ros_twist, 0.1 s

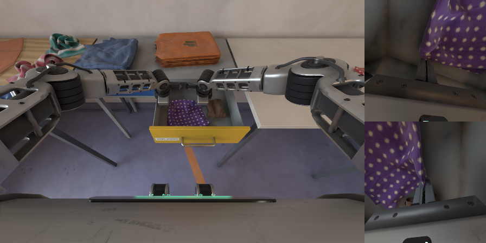R 565 -90 698, 30 2 -95, 95 0 30, 3. L 566 81 697, 29 -3 -96, -96 0 -29, 2. Base. Head 0 57. Camera 110 0 1216, 54 0 -84, 0 -100 0

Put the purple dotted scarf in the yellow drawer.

right_twist: {linear: {x: 0.026, y: 0.001, z: -0.044}, angular: {x: 0.00, y: -0.11, z: 0.00}}
right_gripper: {position: 0.000}
left_twist: {linear: {x: 0.020, y: -0.003, z: -0.044}, angular: {x: 0.00, y: -0.11, z: 0.00}}
left_gripper: {position: 0.004}
cmd_vel: {linear: {x: 0.000, y: 0.000}, angular: {z: 0.00}}
head: {pan: 0.00, tilt: 0.00}
